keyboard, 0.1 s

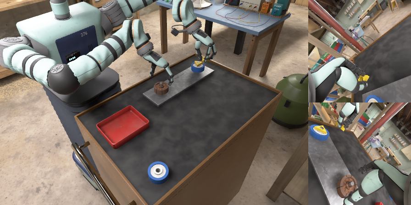R -3 477 675, 0 100 0, 84 0 -54, 75, tips 13 -5 105, 18 81 107, 3 84 105. L 177 451 762, 5 100 -3, -85 6 52, 12, tips 13 -26 104, 20 -46 107, 2 -54 105. Base. Camera 563, -4 67 75, 100 6 0

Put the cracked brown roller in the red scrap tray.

R> f11 index 0 1 0 L> x12
